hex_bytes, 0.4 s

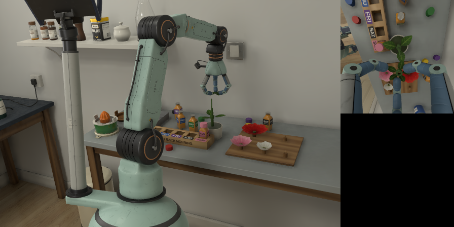R 162 487 1427, -2 100 2, 90 1 43, 33, tips 0 -29 133, 20 11 133, -19 11 133. Base. Camera 702, -3 37 93, 100 7 0

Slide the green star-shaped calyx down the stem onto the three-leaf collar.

9207958CD8298097BADFB8007F280F81280D80F7DF813814800800800
